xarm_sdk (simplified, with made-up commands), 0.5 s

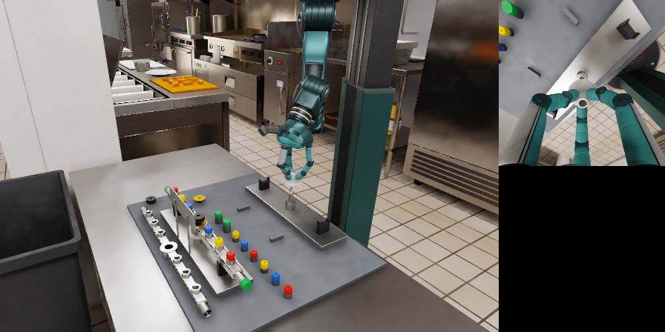R 206 349 144, 0 0 -100, -79 -62 0, 14, tips 0 -14 152, 14 8 152, -13 7 152. Base. Camera 396 1237 571, -7 -91 -41, -100 7 0
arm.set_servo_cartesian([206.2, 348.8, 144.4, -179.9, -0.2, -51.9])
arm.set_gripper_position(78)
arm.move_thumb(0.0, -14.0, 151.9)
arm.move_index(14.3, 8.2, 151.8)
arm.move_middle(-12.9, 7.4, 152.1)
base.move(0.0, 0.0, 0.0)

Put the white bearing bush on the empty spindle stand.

arm.set_servo_cartesian([205.8, 349.6, 133.9, -180.1, 0.3, -51.7])
arm.set_gripper_position(0)
arm.move_thumb(0.0, -3.0, 146.9)
arm.move_index(1.3, 0.2, 144.8)
arm.move_middle(1.1, -0.6, 144.1)
base.move(-0.1, 0.0, 0.0)
